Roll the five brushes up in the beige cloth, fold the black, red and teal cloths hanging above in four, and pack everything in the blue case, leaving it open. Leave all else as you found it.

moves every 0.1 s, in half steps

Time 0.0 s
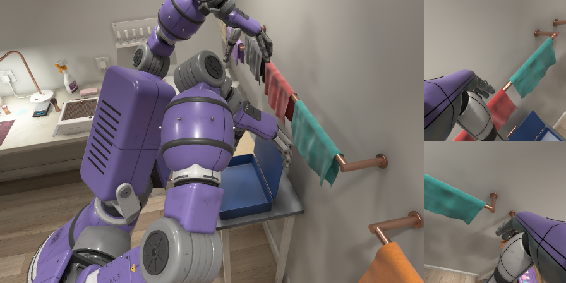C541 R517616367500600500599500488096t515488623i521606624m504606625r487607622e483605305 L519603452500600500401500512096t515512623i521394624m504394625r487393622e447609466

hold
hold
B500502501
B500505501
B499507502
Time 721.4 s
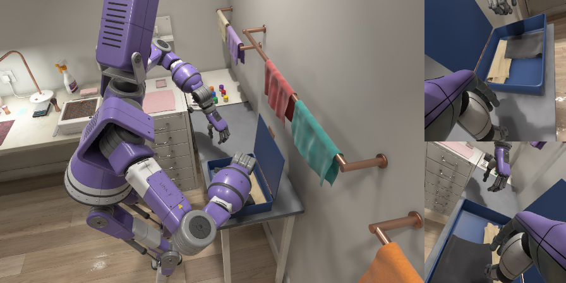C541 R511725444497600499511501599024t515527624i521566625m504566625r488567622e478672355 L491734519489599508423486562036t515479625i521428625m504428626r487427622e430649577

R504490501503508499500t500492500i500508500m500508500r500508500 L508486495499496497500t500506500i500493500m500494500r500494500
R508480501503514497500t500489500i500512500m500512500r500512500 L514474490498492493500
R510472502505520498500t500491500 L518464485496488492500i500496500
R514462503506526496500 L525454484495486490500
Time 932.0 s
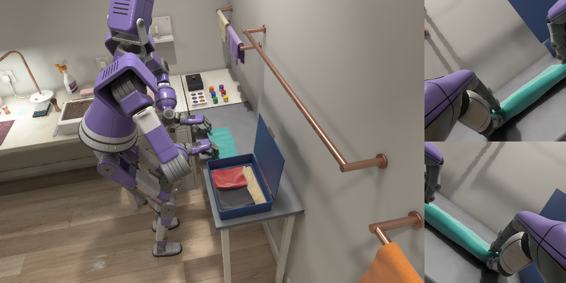C541 R487756518554582519578443526000t515538624i521553626m504553626r488556621e456696438 L480756560557582501418557500000t515460624i521446625m504449625r487453621e417694624

Rt500497500i500506500m500507500r500508501 Lt500505500i500494500m500492501r499488501
Rt500486500i500516500m500514499r500514501 Lt500515501i500485501m500483501r500479501
Rt500483501i500518501m500514500r500510500 Lt500518501i500482500m500483500r500478500
Ri500513500m500513500r500509500 Li500488500m500488500r501487499
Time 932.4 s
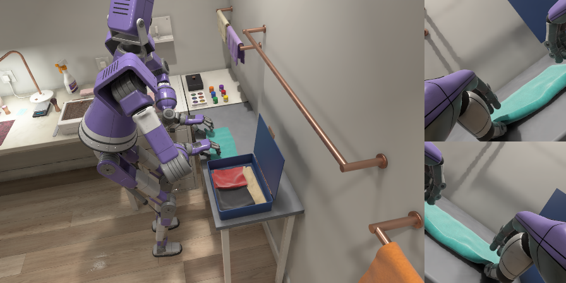C541 R487756518554582519578443526028t515525624i521569626m504567625r488568622e456696438 L480756560557582501418557500029t515475625i521431625m504432625r487431622e417694624

Lm500494500r500494499
hold
Rt500499500
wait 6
Re491502497
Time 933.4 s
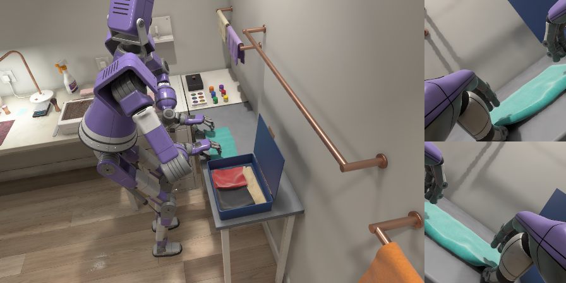C541 R487756518554582519578443526036t515522624i521572625m504573625r488573622e456696438 L480756560557582501418557500036t515479625i521428625m504428625r487428621e417694624

Re464510487
Re443518482
Re433520480
Re431518486
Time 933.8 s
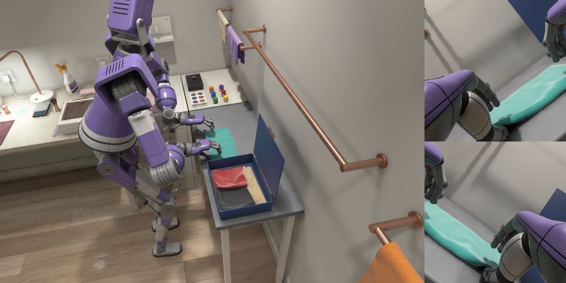C541 R487756518554582518578443526036t515522624i521572625m504573625r488573622e447699435 L480756560557582501418557500036t515479625i521428625m504428625r487428621e417694624

Re429516489
Re430516494
Re428518500
Re427516503
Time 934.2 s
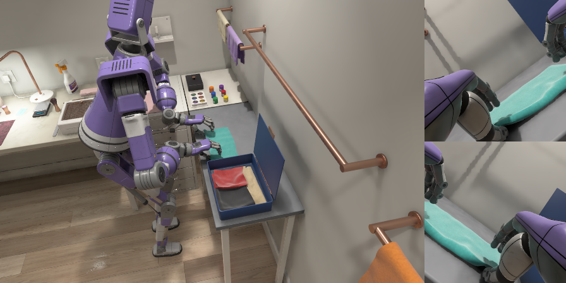C541 R487756518554582518578443526036t515522624i521572625m504573625r488573622e433702433 L480756560557582501418557500036t515479625i521428625m504428625r487428621e417693624

Re425514509
R500498500e424512515
Re422512521
Re422512527
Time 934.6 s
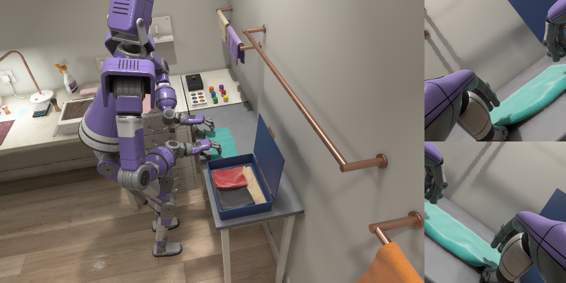C541 R487756518554582518578443526036t515522624i521572625m504573625r488573622e417705436 L480756560557582501418557500036t515479625i521428625m504428625r487428621e417693624

Re422510534
Re424506539
R498498499 L498496499
R496496499e475500510 L496494499
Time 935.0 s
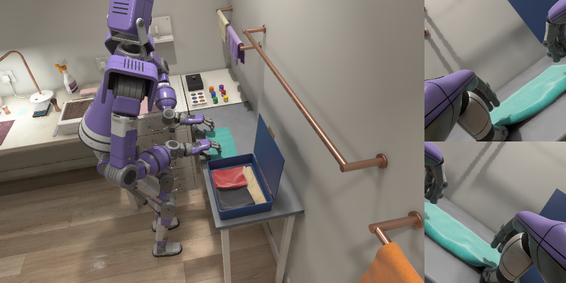C541 R487756518554582518578443526036t515522624i521572625m504573625r488573622e404706442 L479756560557582501418557500036t515479625i521428625m504428625r487428621e417693624

R492490497e487498500 L492490499
R488484498 L488484498
R484478496 L484478498
R482476498 L482476498
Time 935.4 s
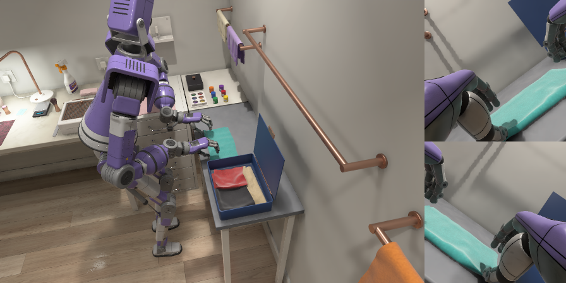C541 R484752517554582519578443526036t515522624i521572625m504573625r488573622e401705441 L477752560557582501418557500036t515479625i521428625m504428625r487428621e416693625

R484474496497498501500 L484476498499504502500
R491474497497494503500 L487476500500508506500
R499476497497488509500 L492478505500512511500
R507478498495482513500 L497478508501518515500
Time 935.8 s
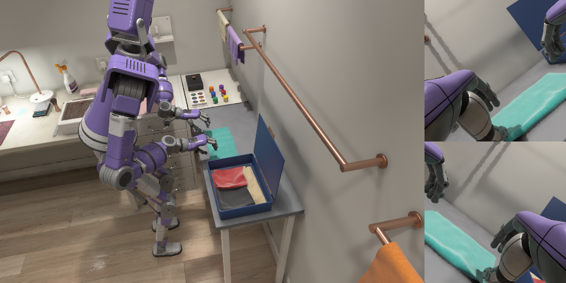C541 R482747517549585520579447532036t515522624i521572625m504573625r488573622e401703437 L474748560553585497415553505036t515479625i521428625m504428625r487428621e414689629

R513478498492478516500 L503480510502522518500
R517478500491476518500 L507480511503526520500
R518482502489472517500 L507482511503528520500
R520484503490470516500 L509484510506528519500
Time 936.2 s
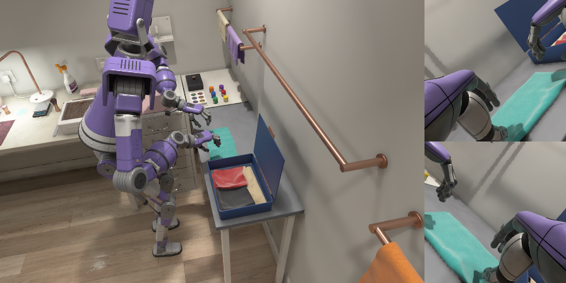C541 R485744517536591521577459549036t515522624i521572625m504573625r488573622e417699428 L475744562539592491411540522036t515479625i521428625m504428625r487428621e415678637

R522488504490470516500 L508488507507528517500
R524490504489470513500 L510488508507530517500e520450522
R525492507489470513500 L510490508507532515500
R525494507489470513500 L512490507507532515500
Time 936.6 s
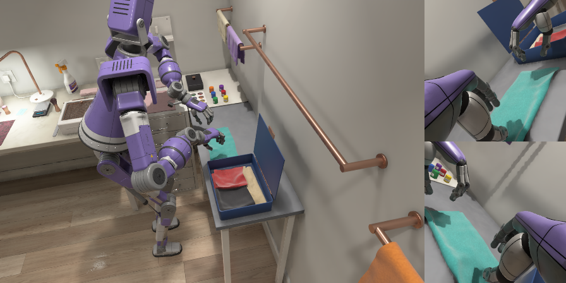C541 R489742518524595520569468565036t515522624i521572625m504573625r488573622e435692422 L476742563528595490414530541036t515479625i521428625m504428625r487428621e419669641

R527492508489470513500 L511490506507530515500
R524494509490470511500 L509490505507530515500
R524492509490468511500 L511490506507530515500
R525494507490468511500 L512490507507530515500
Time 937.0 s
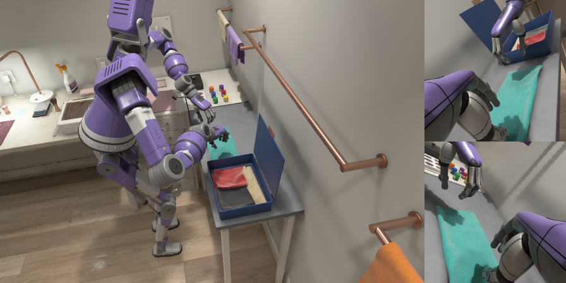C541 R494741520511598516553481583036t515522624i521572625m504573625r488573622e452685422 L478740565514599490423517562036t515479625i521428625m504428625r487428621e424660643

R527492508489470513500 L511490504507532515500
R524494509489470513500 L509490503507532515500
R524492509489470513500 L511490506509530516500
R524492509490470511500e565458527 L511492506509530516500
